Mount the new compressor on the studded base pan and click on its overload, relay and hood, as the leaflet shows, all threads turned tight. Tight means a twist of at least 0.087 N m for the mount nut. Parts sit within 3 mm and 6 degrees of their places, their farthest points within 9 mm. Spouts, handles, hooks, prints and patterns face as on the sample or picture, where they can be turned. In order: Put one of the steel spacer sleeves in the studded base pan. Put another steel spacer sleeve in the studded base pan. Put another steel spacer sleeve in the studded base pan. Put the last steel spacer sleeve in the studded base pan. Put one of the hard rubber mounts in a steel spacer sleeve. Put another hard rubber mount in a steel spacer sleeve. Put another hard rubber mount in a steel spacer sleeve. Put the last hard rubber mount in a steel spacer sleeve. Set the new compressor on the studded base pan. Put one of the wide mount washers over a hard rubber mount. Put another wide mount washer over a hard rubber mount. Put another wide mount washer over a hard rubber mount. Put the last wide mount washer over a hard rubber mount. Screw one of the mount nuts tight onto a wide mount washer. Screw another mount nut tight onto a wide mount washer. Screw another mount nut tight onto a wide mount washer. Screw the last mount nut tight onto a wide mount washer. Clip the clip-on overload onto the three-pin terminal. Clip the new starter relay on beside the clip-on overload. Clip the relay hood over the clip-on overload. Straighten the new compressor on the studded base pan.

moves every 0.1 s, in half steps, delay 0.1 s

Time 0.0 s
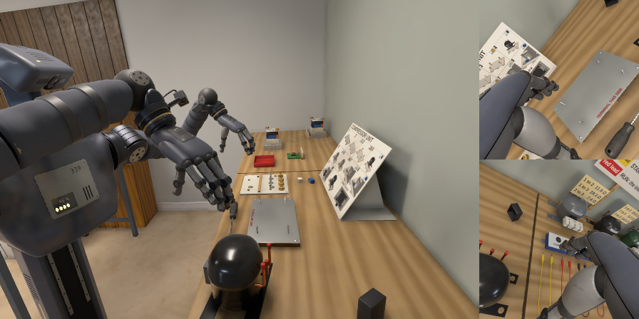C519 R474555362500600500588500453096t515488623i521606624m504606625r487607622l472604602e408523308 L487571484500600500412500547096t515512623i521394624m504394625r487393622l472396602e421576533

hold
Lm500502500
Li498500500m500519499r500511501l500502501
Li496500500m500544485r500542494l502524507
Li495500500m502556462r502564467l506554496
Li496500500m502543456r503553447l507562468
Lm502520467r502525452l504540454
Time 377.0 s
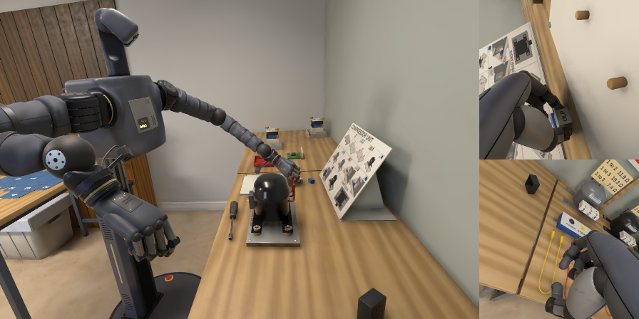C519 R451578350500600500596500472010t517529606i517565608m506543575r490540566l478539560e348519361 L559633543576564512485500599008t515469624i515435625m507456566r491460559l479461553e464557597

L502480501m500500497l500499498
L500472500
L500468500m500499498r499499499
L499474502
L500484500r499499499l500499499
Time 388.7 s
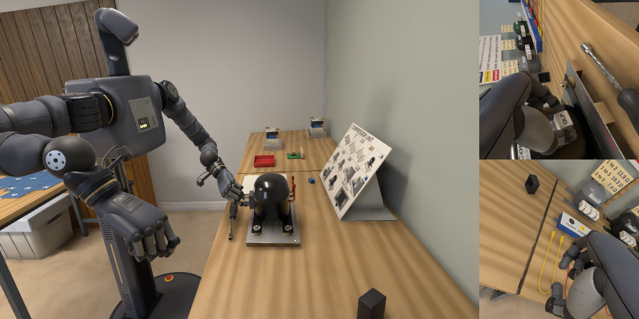C519 R451578350500600500596500472010t517529606i517565608m506543575r490540566l478539560e348519361 L492614465576564490513500599012t515473624i515436626m506456568r490459561l479460555e449589571

L500500500m500500503r500501502l500500502
L506500501t500497499i500505499
L507500499t501493498i501508498m500500499r499500499l501500500
L506500501t500490498i501511497m500500497r499500497l501499498
Lt500490498i501511497
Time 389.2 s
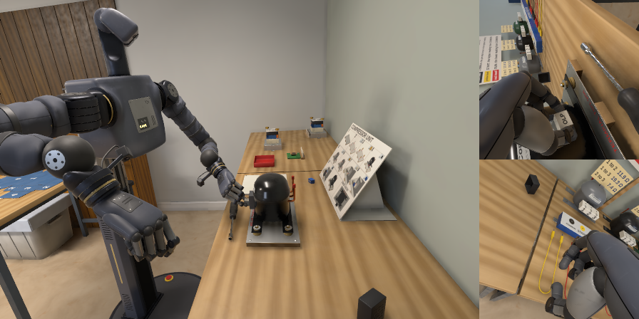C519 R451578350500600500596500472010t517529606i517565608m506543575r490540566l478539560e348519361 L492615464576564490513500599011t516472624i516437625m507456569r490459561l479460556e450588571

Li501511497m500500497r500499497l500500498
Lm500500497r500499497l500500498
L502500501t500487496i502514495m500500497
Lt501484495i503516494m500500497r500499498l500499498
L501500503t501483495i503518494m500499498l500499498
L499500502503500499500r500499499
L500500500507500499500m500499499r500499499
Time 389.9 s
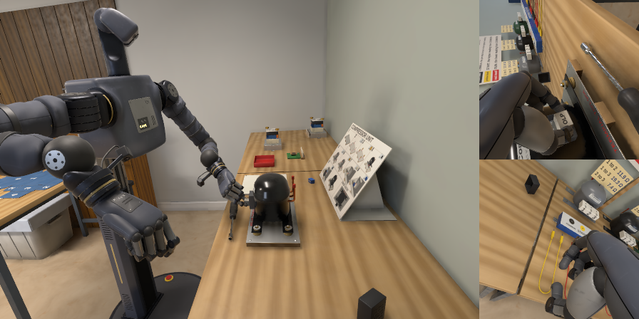C519 R451578350500600500596500472010t517529606i517565608m506543575r490540566l478539560e348519361 L492615464576564490513500599010t516471624i515438625m507456563r490458557l478458552e450589571

L500500500510500498500
L500500500512500499500
L500500500514500498500
L500500500512500499500
hold
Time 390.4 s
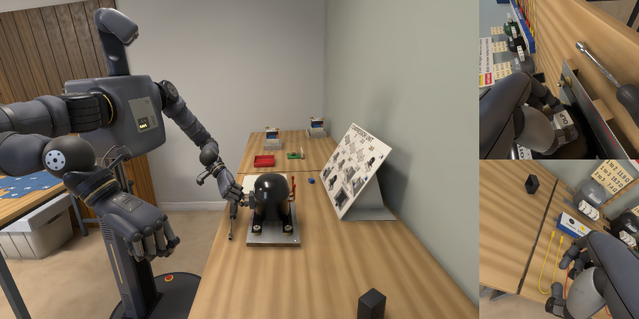C519 R451578350500600500596500472010t517529606i517565608m506543575r490540566l478539560e348519361 L492614464577564496513490599010t517472624i515438625m507455563r490457556l478458551e452588568

L501500503t498484495
hold
hold
L505498503496498500500t499492498i501509497
L511498501488498501500t501500500i500501500
L510498503486500502500t500502500i500498500
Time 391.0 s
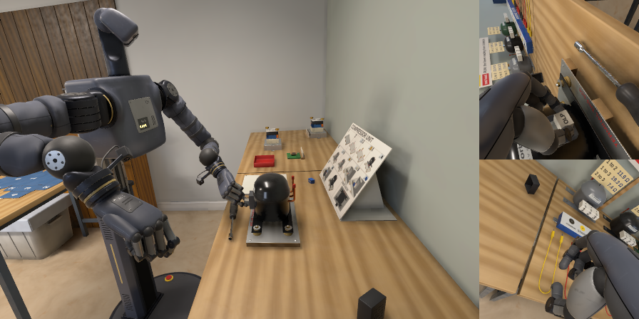C519 R451578350500600500596500472010t517529606i517565608m506543575r490540566l478539560e348519361 L492614464576564494513493599011t517472624i515438625m507455563r490457556l478458551e452588569

L510498503486500502500t500502500i500497500
L506500501491500500500t499503500i500497500
Li500498500
Lt500501500i500498500
Li500497500
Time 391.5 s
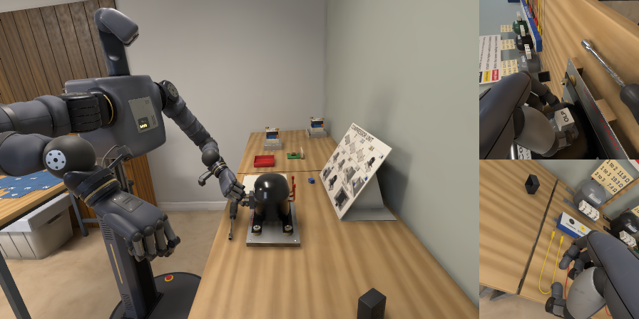C519 R451578350500600500596500472010t517529606i517565608m506543575r490540566l478539560e348519361 L493614464576564490513500599016t517475624i515434625m507455563r490457556l478458551e451588571

Lt499500500i499497500m500501503r500501502l500501502
Li500498500m500501506r500503503l501502503
Lt498496500i500504500m499501511r500502510l501502508
Lr500501508
Lt499495500
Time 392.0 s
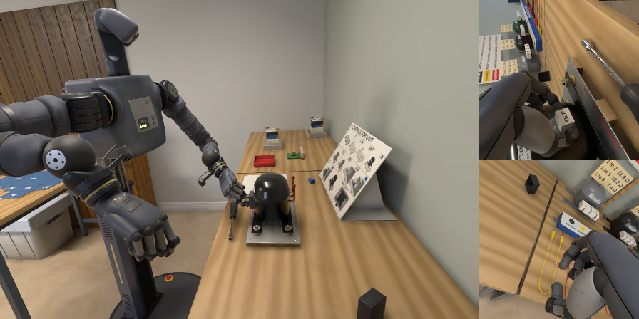C519 R451578350500600500596500472010t517529606i517565608m506543575r490540566l478539560e348519361 L494614464576564490513500599013t516474624i515434625m506457572r490460564l479461558e451588571

Lt499501500m500500502
Lt500493498i501507498m500500499
Lm500500498r500500498l500500498
Lm500500497r500500497
Lt500492498i501506498m500500497l500500497
Lt500491498i501507498m500500497r500500497
Lt500491498i501508498m500500497l501499498
L499500502t500490498i501509498m500500497r500499498l501499498
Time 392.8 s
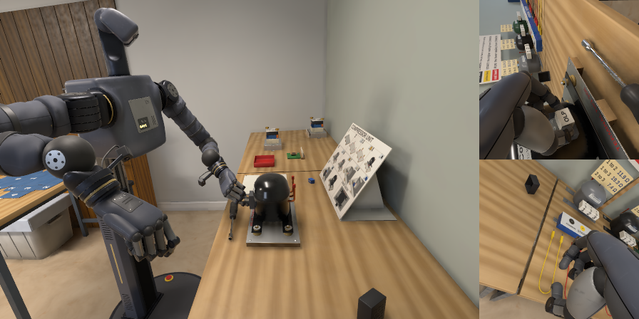C519 R451578350500600500596500472010t517529606i517565608m506543575r490540566l478539560e348519361 L494614464576564490513500599010t516472624i516437625m506456569r490460562l479460556e451588571

L495500502t500489497i501511497r500499498
L490500502t500488497i501513496m500499498r500499498l500500498
L486500502t501486496i502514495m500499498r500499498l500500498
L481500502t502485496i503516495
L479498503t502484496i503517495
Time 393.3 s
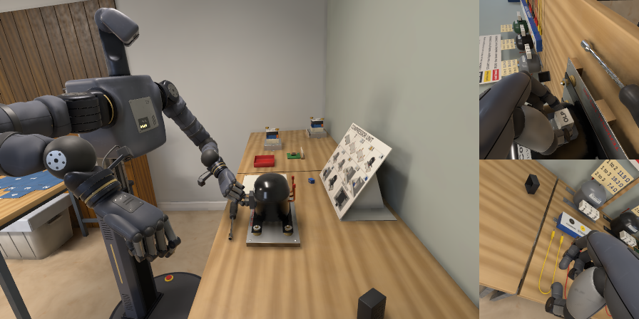C519 R451578350499600500596501472010t517529606i517565608m506543575r490540566l478539560e348519361 L493614465576564490513500599010t514471624i515437625m506455566r490458559l479460553e450589571

L474498503t503483495i503518494
L472498502t503482495i503521493m500500501l500500501
L472500502t504480494i504523492
Lt504479493i504524491
L478500500t505478492i505525490
